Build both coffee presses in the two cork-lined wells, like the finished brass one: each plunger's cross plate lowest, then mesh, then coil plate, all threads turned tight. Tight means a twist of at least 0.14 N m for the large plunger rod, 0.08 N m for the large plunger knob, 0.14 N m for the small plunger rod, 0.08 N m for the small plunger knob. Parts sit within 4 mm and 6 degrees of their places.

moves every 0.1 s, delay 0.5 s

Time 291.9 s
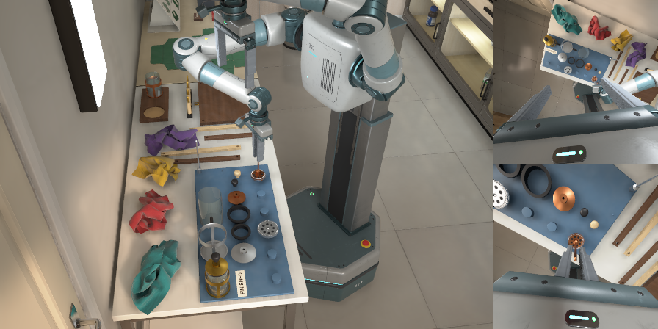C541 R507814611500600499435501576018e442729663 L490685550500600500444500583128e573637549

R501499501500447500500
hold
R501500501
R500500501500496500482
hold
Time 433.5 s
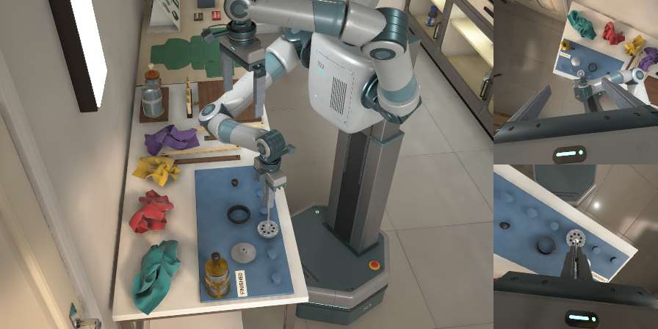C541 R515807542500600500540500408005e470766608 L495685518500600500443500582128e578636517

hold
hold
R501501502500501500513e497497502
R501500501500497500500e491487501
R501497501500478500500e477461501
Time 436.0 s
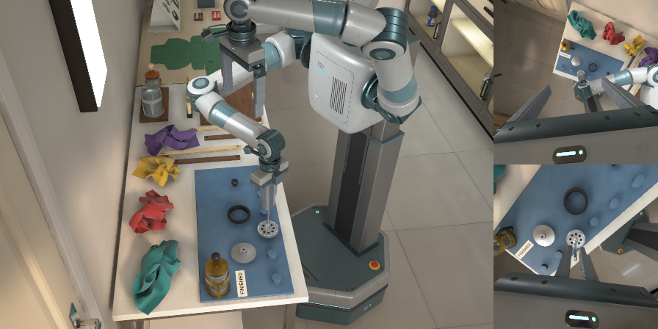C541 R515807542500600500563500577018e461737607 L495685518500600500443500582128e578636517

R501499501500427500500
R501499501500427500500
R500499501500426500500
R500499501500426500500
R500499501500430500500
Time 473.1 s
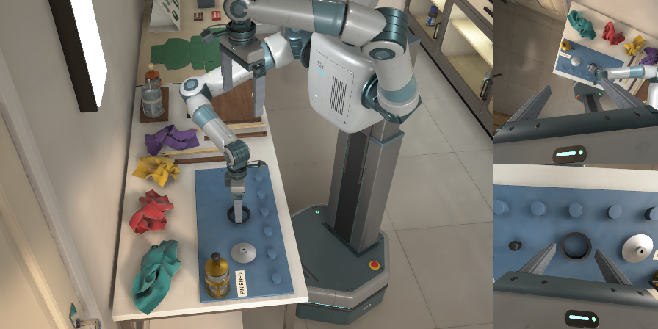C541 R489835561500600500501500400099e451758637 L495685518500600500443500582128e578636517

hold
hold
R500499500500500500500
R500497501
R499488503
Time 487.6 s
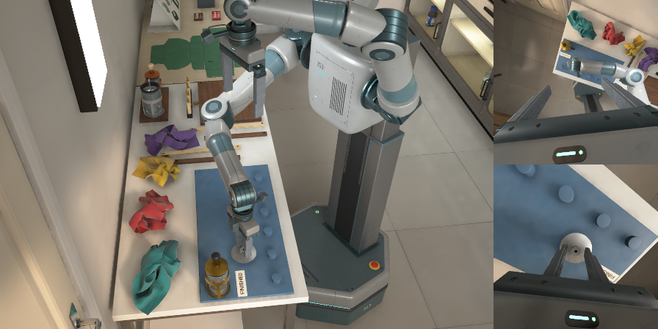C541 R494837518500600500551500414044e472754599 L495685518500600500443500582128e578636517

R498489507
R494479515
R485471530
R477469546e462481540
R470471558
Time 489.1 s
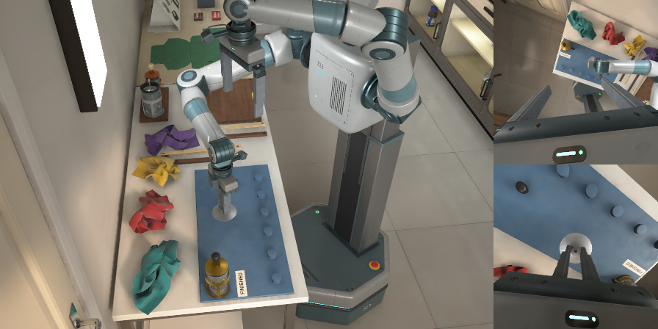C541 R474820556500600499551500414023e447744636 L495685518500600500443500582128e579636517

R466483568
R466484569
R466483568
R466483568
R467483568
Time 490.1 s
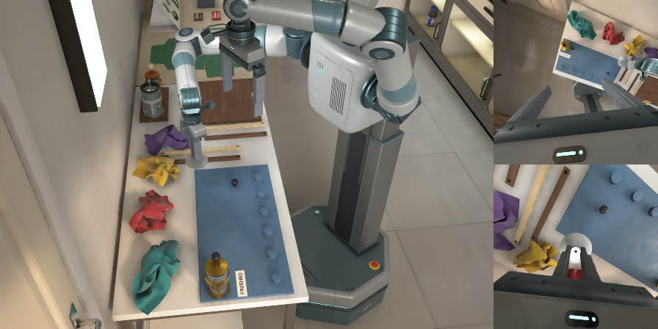C541 R446807610500600500551500414023e442733695 L495685518500600500443500582128e578636517

R467483568
R466483568
R467483568
R467483568
R466483568
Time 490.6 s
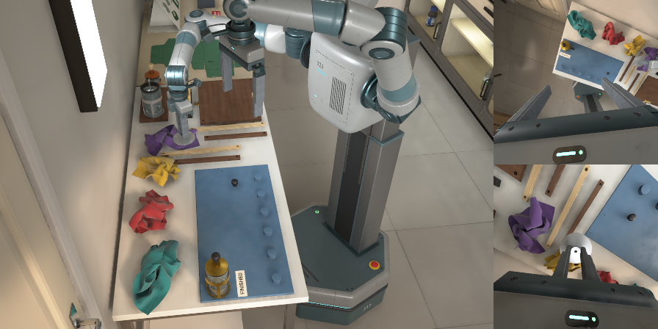C541 R433802634500600500551500414023e449728715 L495685518500600500443500582128e578636517

R467483568
R466483568
R466483568
R466484568
R467485568
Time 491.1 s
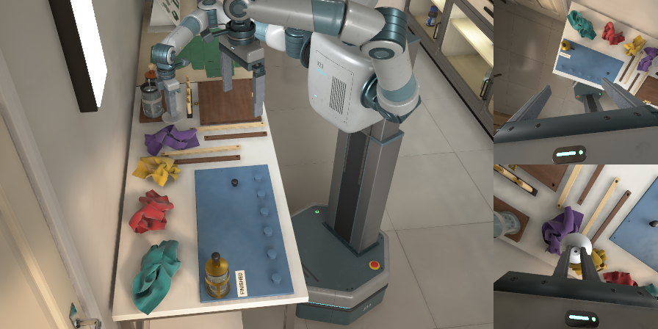C541 R419796661500600500551500414023e460725734 L495685518500600500443500582128e578636517

R467486568
R467488568
R467489567
R470493561
R474497553e495497495 Le497501501
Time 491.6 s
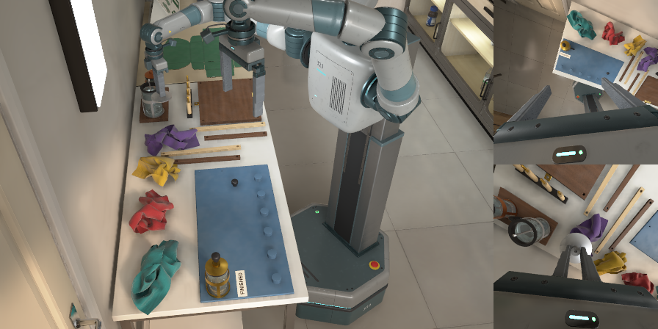C541 R404789690501600500551499414023e470723745 L495685518500600500443500582128e578636517

R481502539
R487505526
R494504514
R498502506
hold
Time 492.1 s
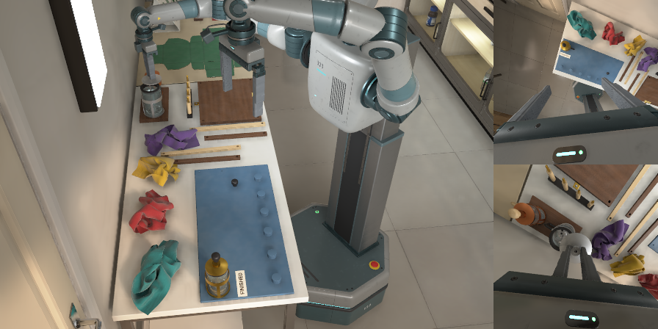C541 R392786714501600499551499414023e471722746 L495685518500600500443500582128e578636517

hold
hold
hold
hold
R502498498
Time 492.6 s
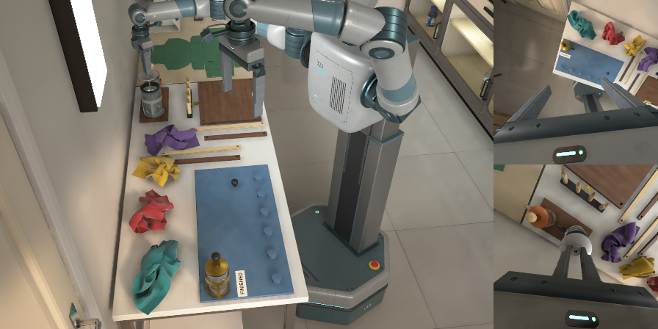C541 R387788723500600500551500414023e470722745 L495685518500600500443500582128e578636517

R503498497
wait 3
R501502500
R501507500
R502510500
R502510500
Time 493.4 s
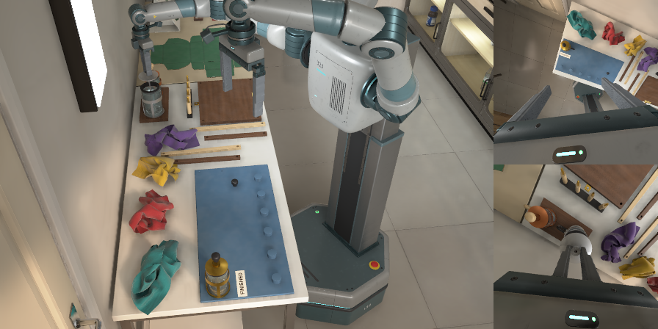C541 R388788722500600500551500414023e470722745 L495685518500600500443500582128e578636517

R502506500
R502503500
hold
hold
hold
R501506499
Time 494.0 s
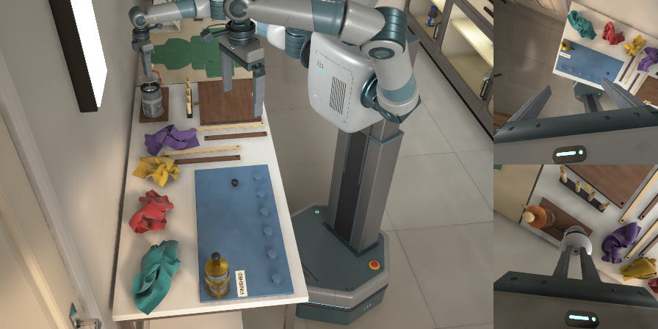C541 R388791722500600500551500414023e470722745 L495685518500600500443500582128e578636517

R501515499
R501521499
R501522499
R501518499
R501515500499500500515
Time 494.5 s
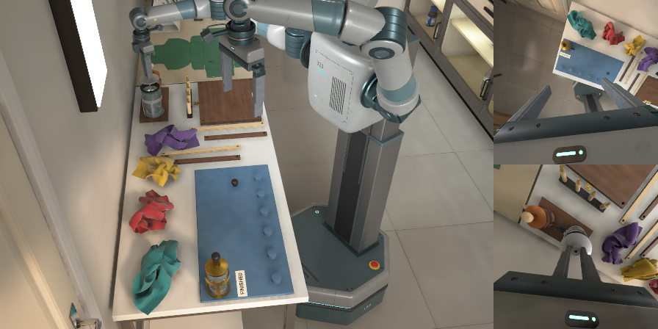C541 R388792722500600500551500414023e470723746 L495685518500600500443500582128e578636517

R501509500
hold
hold
R502497500
R502487500
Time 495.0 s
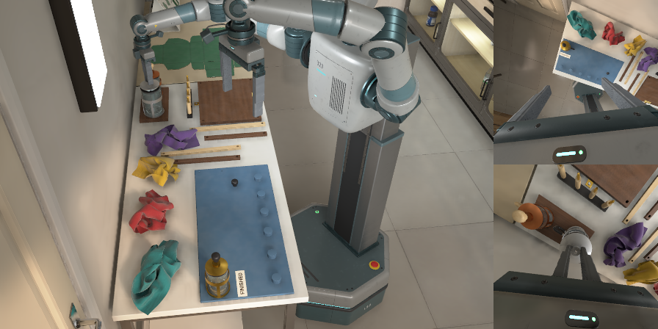C541 R388801722500600500551500414028e470724745 L495685518500600500443500582128e578636517

R502475499
R503463498
R506458494500499501505
R516464482501495500500
R527474468500490500500
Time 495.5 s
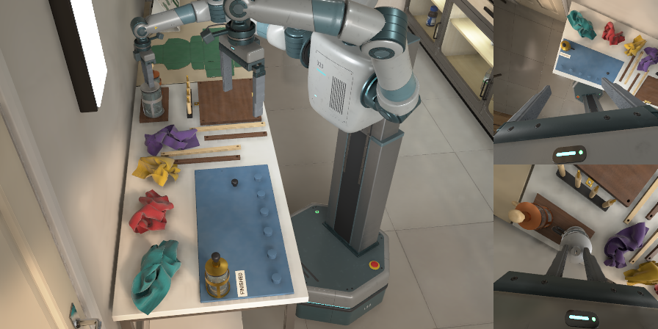C541 R388802722501600499551499414038e469724745 L495685518500600500443500582128e578636517

R538487454500485500500
R543497447500483500500
R547505444500482500500
R548510443500482499500
R548514443500482499500
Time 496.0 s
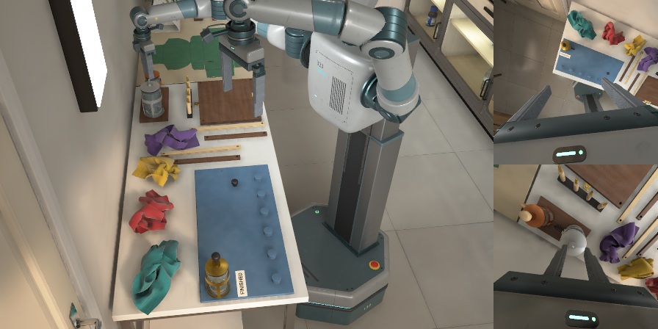C541 R391789718500600500554500416043e472722747 L495685518500600500443500582128e578636517

R548515442499482499500
R548517442499482499500
R548517442499482499500
R548517442499482499500e484503486
R548517443499482499500e481503483
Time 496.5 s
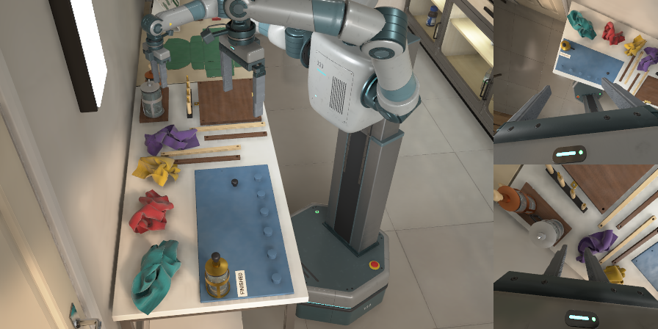C541 R406789699499600500571501429043e475722750 L495685518500600500443500582128e578636517

R547517443499483499500e479503479
R547517443499482500500
R547517443500483500500
R548517443500482500500
R548517444500482499500
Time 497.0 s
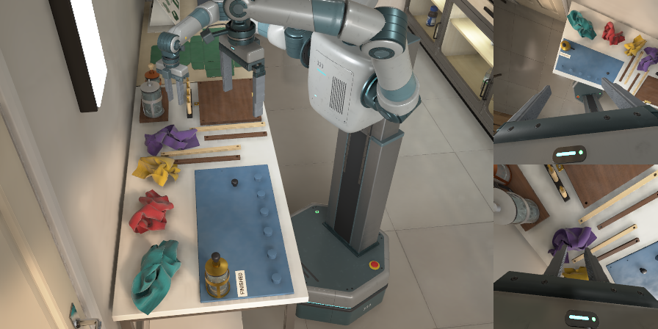C541 R426797674500600500587500451043e471723746 L495685518500600500443500582128e578636517

R547517444499482499500
R547517444499482499500e468512448
R547517443499483500500
R547517443500482500500
R547517443500483500500
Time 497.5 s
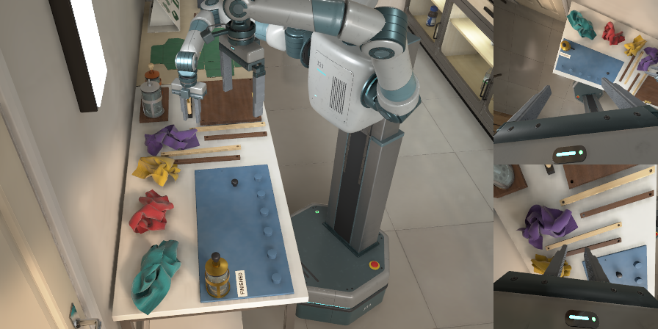C541 R444804652499600500596501473043e460727734 L495685518500600500443500582128e578636517

R547518444500482499500
R547520445499483499500
R545523446499483500500e484524427
R543526448499484500500e489525428
R537529455499486500500e494524436
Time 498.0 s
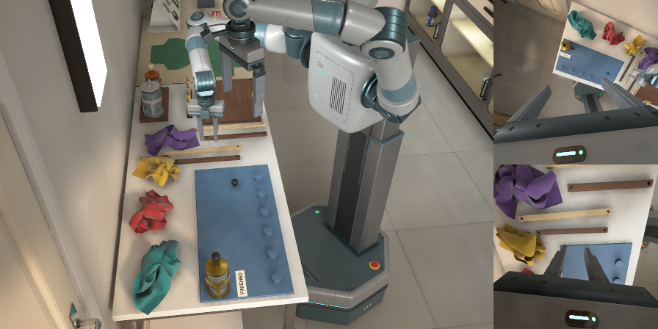C541 R462811629500600500600500497043e448733712 L495685518500600500443500582128e578636517

R530529464500489500500
R521527477500492500500
R513521487
R506514494
hold
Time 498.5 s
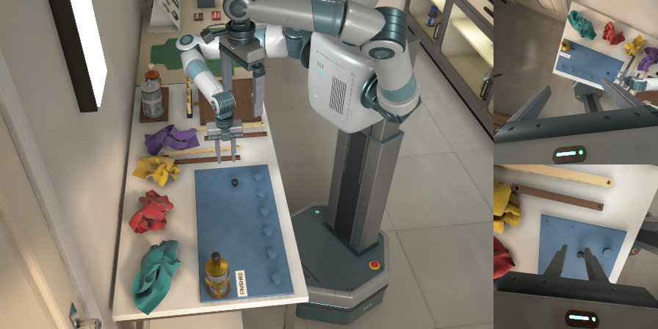C541 R477820610500600500598500518043e442740689 L495685518500600500443500582128e578636517

hold
hold
R501499500
hold
hold
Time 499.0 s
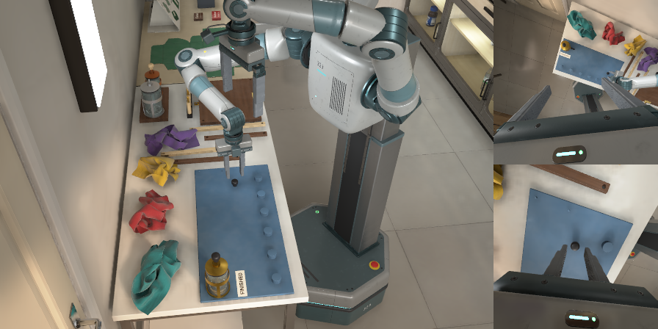C541 R484829602500600500596500527043e442749674 L495685518500600500443500582128e578636517

R501499501
hold
R500499501
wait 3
R501508500
R501516500
R501523500
R501523501
R501520501
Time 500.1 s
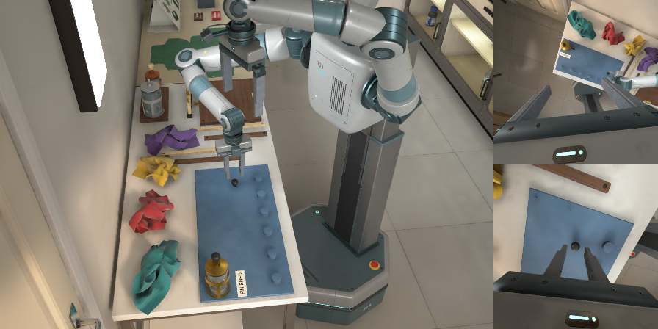C541 R484829602500600500596500527043e442749675 L495685518500600500443500582128e578636517

R502516501
R501510500499500500500
hold
R501501500
R501500500500500500460
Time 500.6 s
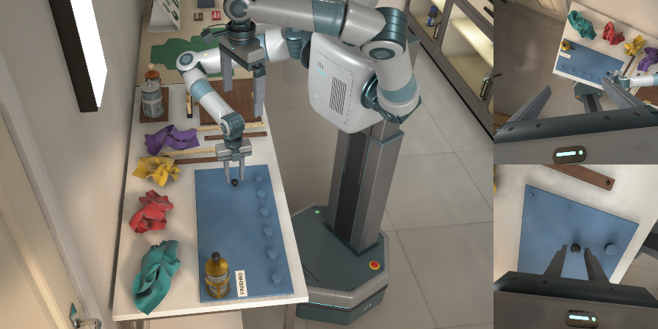C541 R484835602500600500596500527043e443752675 L495685518500600500443500582128e578636517

R501499500500500500460
R501499500500500500474
hold
R501497501
R500487502
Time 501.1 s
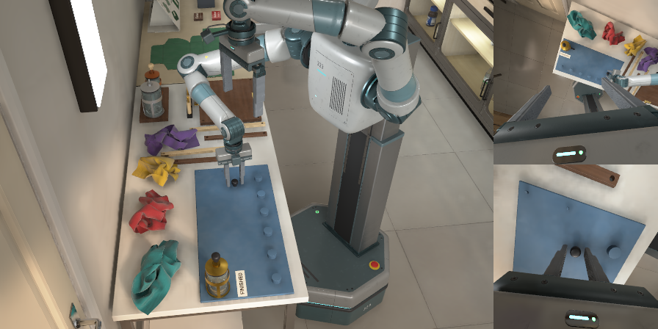C541 R484840602500600500596500527043e444755675 L495685518500600500443500582128e578636517

R498475504500499501500
R491460512500496500500
R483450522500494500500e493461528
R474448534500491500500
R467451542500488500500
R463458549501486500500
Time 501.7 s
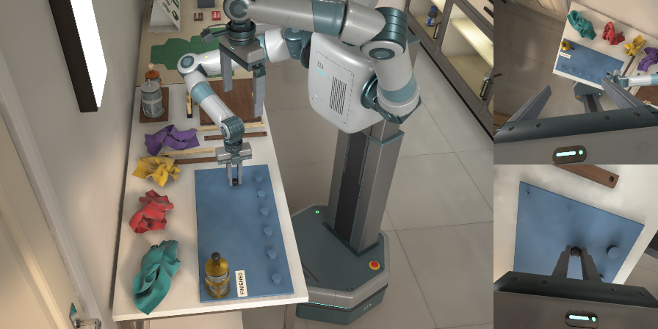C541 R484837603500600499596500527025e444753676 L495685518500600500443500582128e578636517

R461463552501485500500
R459468554501485500500
R457471555501485500500e523474568
R456475556501484500500e526476564
R456478557501484500500e529480560
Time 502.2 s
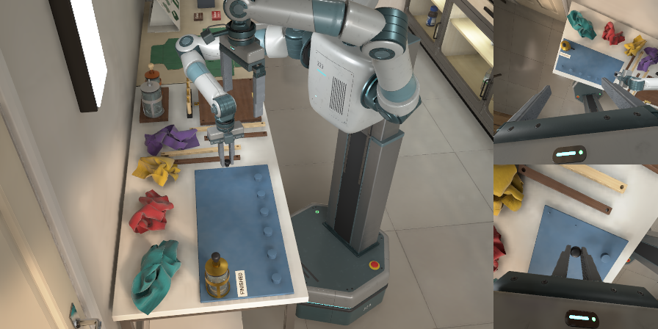C541 R474818615500600499592500539025e443738694 L495685518500600500443500582128e578636517

R456480557500484500500e531484555
R456480557500484501500
R455481558500483501500
R455481558501483501500
R455481558501483501500
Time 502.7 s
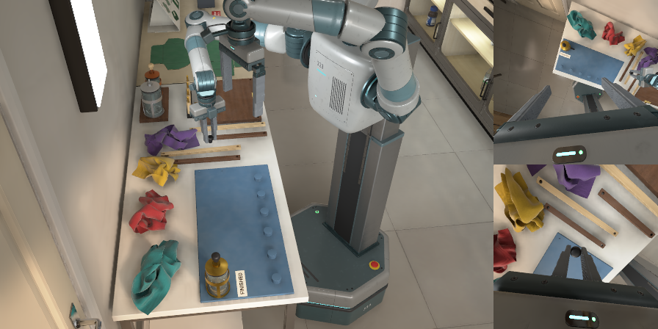C541 R458808634501600500583500555025e450729716 L495685518500600500443500582128e578636517

R455481557501484501500
R456481557500484501500
R456482557500484500500
R455482558500483500500
R455482558501483500500
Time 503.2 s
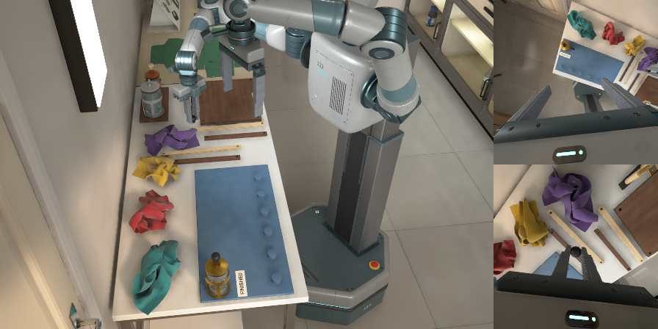C541 R438800659501600499567500574025e465724740 L495685518500600500443500582128e578636517

R455482558501483501500
R456483558501483501500
R455484558501483501500
R455486558501483501500
R455489558501484501500
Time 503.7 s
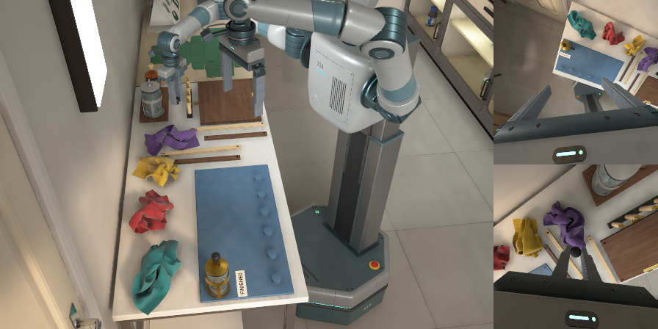C541 R420793682501600499549500587025e473722748 L495685518500600500443500582128e578636517

R456492557501484501500
R460498552501485501500e487497488
R465503543501487502500
R476508531501491502500
R485511519501494501500
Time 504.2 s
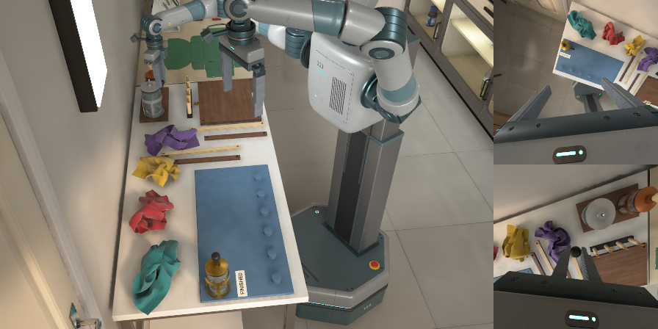C541 R403788703501600499530500595025e474722750 L495685518500600500443500582128e578637517

R493509509501497501500
hold
hold
hold
hold
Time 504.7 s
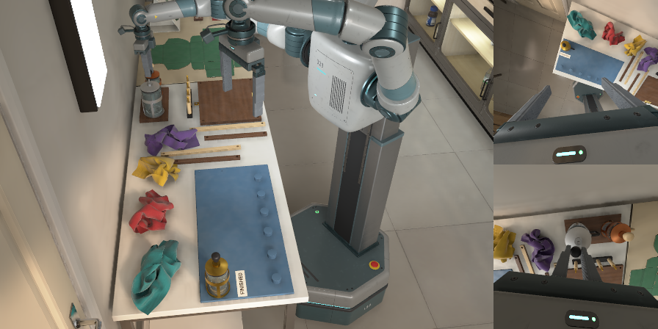C541 R389789721501600499513501599025e471721746 L495685518500600500443500582128e579636516

hold
R502499499
R502499498
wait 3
R502502499
R502506499
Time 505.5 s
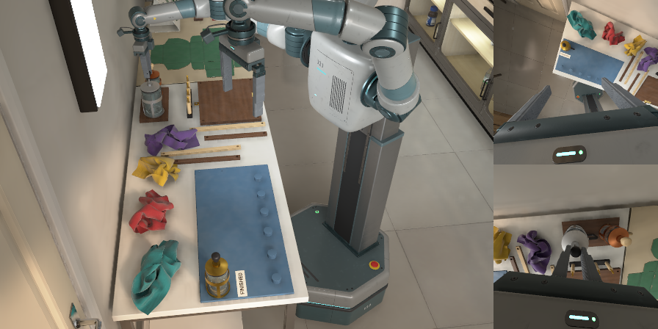C541 R387791722500600500511500599025e470722745 L495685518500600500443500582128e579636516

R502509499
R502509500
R502506500
hold
hold
hold
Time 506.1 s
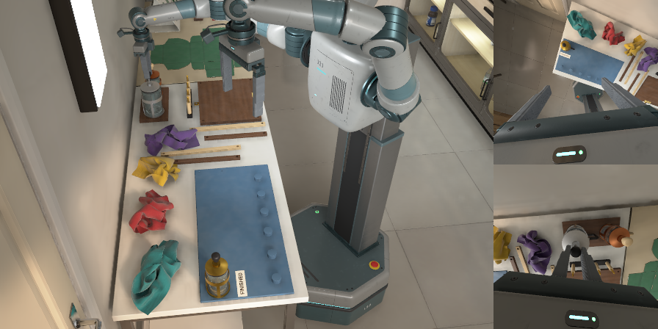C541 R388792722500600500511500599025e470722745 L495685518500600500443500582128e579636516

R501501500
R501503500500504500500
R501503500500523500500
R501503500500545500500
R501503500500563500500
R501503500500571500500
R502503500500574501500
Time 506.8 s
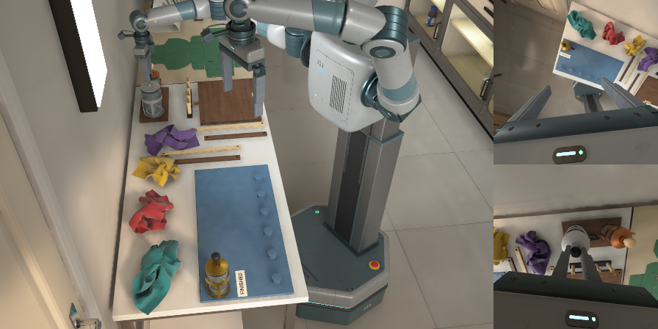C541 R388794722500600500511500599025e470722745 L495685518500600500443500582128e579635516

R502503500500575501500
R502503500500575501500
R501503500500576500500e499498499 Le497502500
R501503500500576500500
R501503500500576500500
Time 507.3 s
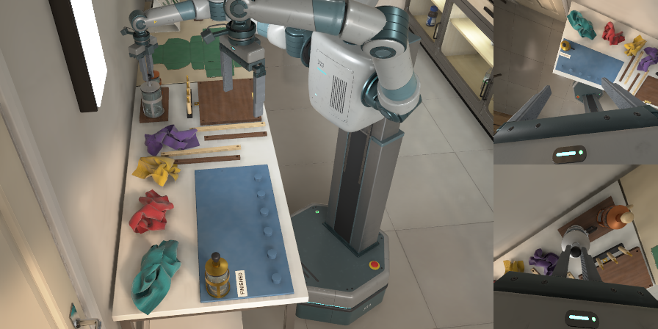C541 R388794722501600500570500572025e469723745 L495685518500600500443500582128e578636516

R501503500500576500500
R501503500500576500500
R501503500501576500500
R501503500501575500500
R501503500501575500500
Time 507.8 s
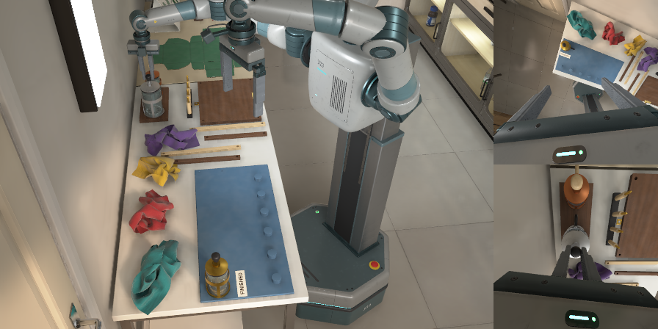C541 R388794722500600500599500488025e470722745 L495685518500600500443500582128e578636516

R502503501501575500500
R502503501500576500500
R502503501500576500500
R501503501501576500500
R501503500501576499500e497498497 Le497502500
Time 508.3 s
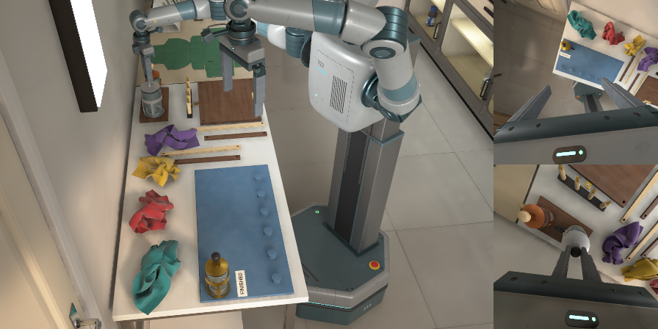C541 R388795722500600500532500405025e470723745 L495685518500600500443500582128e578636516

R501503500500576499500
R502503500500576500500
R502503500500575500500
R502503501500575499500
R502503501500576499500
